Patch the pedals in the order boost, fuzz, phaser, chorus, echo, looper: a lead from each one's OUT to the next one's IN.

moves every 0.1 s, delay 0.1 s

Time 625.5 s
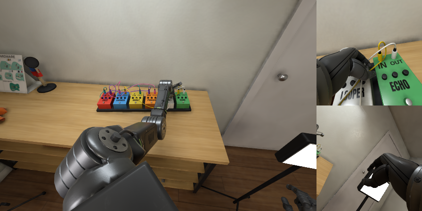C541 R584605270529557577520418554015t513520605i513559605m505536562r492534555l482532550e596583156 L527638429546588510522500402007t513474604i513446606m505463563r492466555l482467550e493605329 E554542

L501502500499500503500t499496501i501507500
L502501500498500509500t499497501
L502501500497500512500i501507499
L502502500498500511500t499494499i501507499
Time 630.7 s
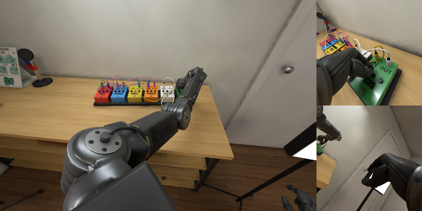C541 R584605270529557577520418554015t513520605i513559605m505536562r492534555l482532550e596582156 L539618424521591536586500449000t509466604i516459605m506463560r492466553l482467549e513587329 E554542

R499515499e500515500 Lt502497499i500499500l500499499e502510501
R499510499e500511500 L499500499m500500499
Lm500500501
hold
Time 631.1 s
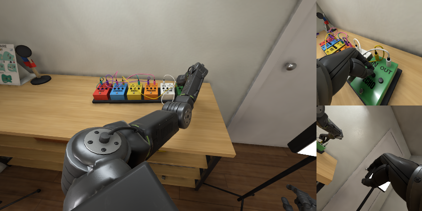C541 R584604270529557577520418554015t513520605i513559605m505536562r492534555l482532550e596583156 L539613424521591536586500449000t509466604i516460605m506463559r492465553l482467548e514586329 E554542

Lr500501500
Ll500500501
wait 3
Lt502497499
hold
hold
L492499502501501499500t502498499i501498500
L485498506t502501500i500495501r500500501e498504499
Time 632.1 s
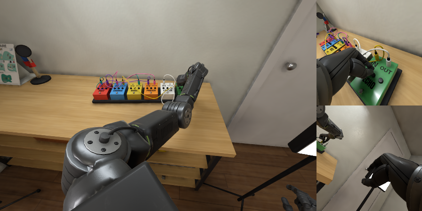C541 R584605270529557577520418554015t513520605i513559605m505536562r492534555l482532550e596583156 L539613424521591536586500449000t509466604i516460605m506463560r492466553l482467549e514586329 E554542

L478498509502502499500t502507500i500489502m500500501r500500502l500500501e499506498
L476499510503503499500t502509500i499486501m500500502e500506498
L477499512503503499500i499488501
L479500514503503499500i499493499l500501501
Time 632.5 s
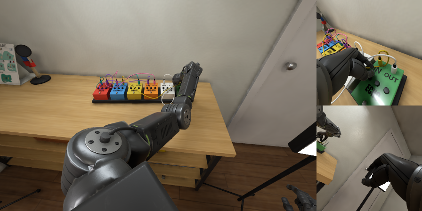C541 R584604270529557577520418554015t513520605i513559605m505536562r492534555l482532550e596583156 L532613427524590537585499447002t511472603i516451607m506463562r492466555l482467549e514588329 E554542

L484500518503503499500t500501501i498497500
L491502520502503498500t501500501i498499500
L496504518502503498500t501499501i498500500
L499507513502502499500t501499500i498501499
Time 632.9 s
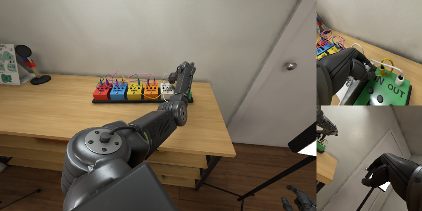C541 R584605270529557577520418554015t513520605i513559605m505536562r492534555l482532550e596583156 L528613433527588539583500444007t511475604i514447606m506463562r492466555l482467550e511587331 E554542

L500508507
L500507502t501499500i498501499
L499505500
L499504499
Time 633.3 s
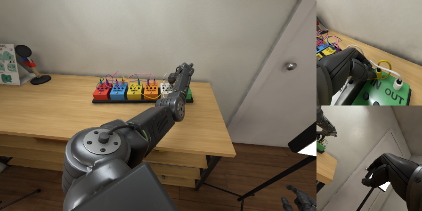C541 R584605270529557577520418554015t513520605i513559605m505536562r492534555l482532550e596583156 L528616436527588540582500443005t512474604i513450605m506463562r492466555l482467550e508584334 E554542

Li498499500
Li498498500
Li498498501
hold
Li498498501
Lt499500500i498498500
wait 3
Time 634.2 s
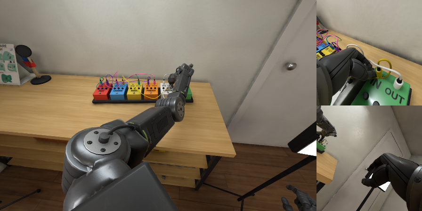C541 R584605270529557577520418554015t513520605i513559605m505536562r492534555l482532550e596583156 L528617436527588540582500443005t513473604i513448605m506463562r492466555l482467550e508584334 E554542

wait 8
Lt499500501
hold
hold
hold
Lt499501500
hold
hold
Lt499502499
Li498500499
hold
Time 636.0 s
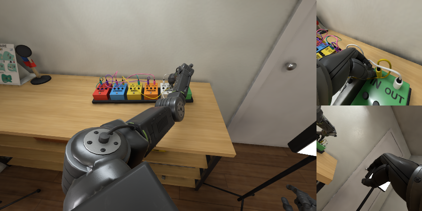C541 R584605270529557577520418554015t513520605i513559605m505536562r492534555l482532550e596583156 L528617436527588540582500443004t513472604i513448606m506463562r492466555l482467550e508584334 E554542

hold
Li498499500
hold
Lt499501501
hold
L500500498501500502500i498498501
L501501497502498506500
L502501496504496508500
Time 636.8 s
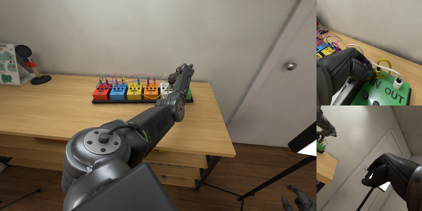C541 R584605270529557577520418554015t513520605i513559605m505536562r492534555l482532550e596583156 L528617436526588540582501443004t513472604i513448605m506463562r492466555l482467550e508584334 E554542

L503501495505495509500t499502501
L503501494504495508500t499503501i499501500
L504501493502495505500i500501500
L505501493501495502500t498505501i500501499
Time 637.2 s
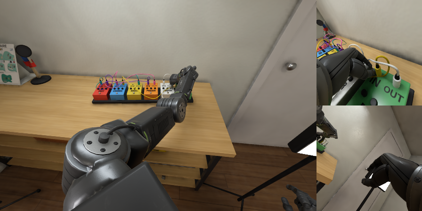C541 R584605270529557577520418554015t513520605i513559605m505536562r492534555l482532550e596583156 L529616435516588546584512448002t514470604i513447606m506463562r492466555l482467550e509584334 E554542

L507501493500495501500t497506501i500501499
L508501494500495500500t497507501
L509501495500495500500
L509501496t497509501
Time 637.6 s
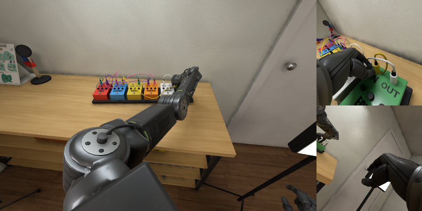C541 R584605270529557577520418554015t513520605i513559605m505536562r492534555l482532550e596583156 L531617434512587547587513453000t513469604i513449605m506463562r492466555l482467550e511581334 E554542

L509501496t498511502e497461512
L508501495t498512502e499473509
L507500494t499514503e504493501
L508500491t499515503e509518491
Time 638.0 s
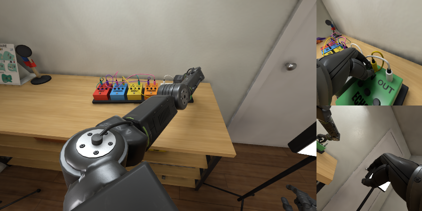C541 R584605270529557577520418554015t513520605i513559605m505536562r492534555l482532550e597583156 L534617433511587547588513455000t512468603i513449605m506463562r492466555l482467550e511571337 E554542

L508500489t499515503e510529485
L505501489t498512502e509527487
Le505516492
hold
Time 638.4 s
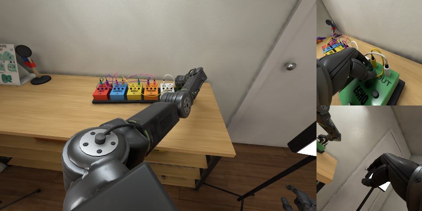C541 R584605270529557577520418554015t513520605i513559605m505536562r492534555l482532550e596583156 L536616430511587547588513455008t514476605i513448605m506463562r492466555l482467550e513578334 E554542

Lt496507501
Lt495505500
hold
Lt495503500
Lt495507500i500496500
L499497498501500499500t495508500i500495500
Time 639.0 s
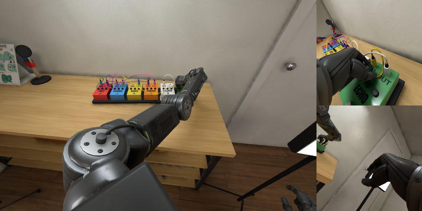C541 R584605270529557577520418554015t513520605i513559605m505536562r492534555l482532550e596583156 L536616430512587547588513455008t514477605i513448605m506463562r492466555l482467550e514579333 E554542

L498492498502501497500t495509500
L496487498505502493500t495507500
L494483498508503490500
L490482499511503487500t502496500
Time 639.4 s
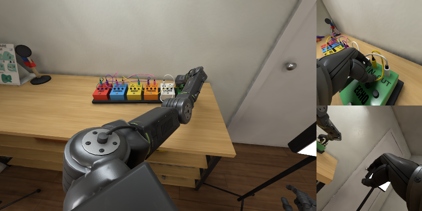C541 R584605270529557577520418554015t513520605i513559605m505536562r492534555l482532550e596583156 L536614430515586549588511454018t509484605i513444605m506463562r492466555l482467550e514584330 E554542

L489484501511504486500t504494500
L491489505511503487500
L495494509509503489500
L499498510507502493500
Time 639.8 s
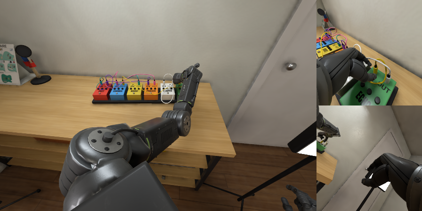C541 R584605270529557577520418554015t513520605i513559605m505536562r492534555l482532550e596583156 L534609431529577557587503451014t512480605i513444605m506463562r492466555l482467550e514594325 E554542

L501499508504501496500
L501499505
L501499503
hold
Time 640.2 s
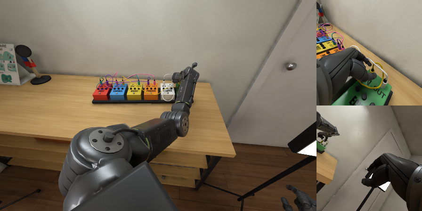C541 R584605270529557577520418554015t513520605i513559605m505536562r492534555l482532550e596583156 L535609434535571561587500450013t512479605i513444605m506463562r492466555l482467550e512594326 E554542

hold
hold
L499502500t500496499i499502500
L499504501t500494499i500504500
Lt500495500i500504500
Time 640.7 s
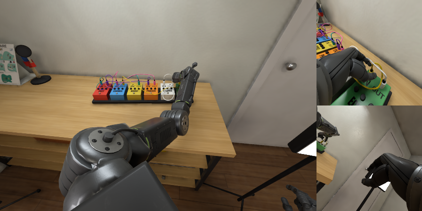C541 R584605270529557577520418554015t513520605i513559605m505536562r492534555l482532550e596583156 L535609434535571561587500450012t512478605i513444605m506463562r492466555l482467550e512593326 E554542

Lt500496500i500505500
L499500499t500497500i500504500
Lt500496500i501505500
L500501499t500499500i501505500
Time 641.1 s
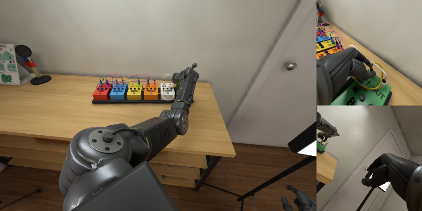C541 R584605270529557577520418554015t513520605i513559605m505536562r492534555l482532550e596583156 L535610435535571561587500450004t513473605i513450605m506463562r492466555l482467550e512593326 E554542

Lt500501500i501505500
L499503499t500495499i500505499l501500499
L499504499t500489497i501509496m500500498r500500498l501500498
L500505500t501484495i502513494m500500497
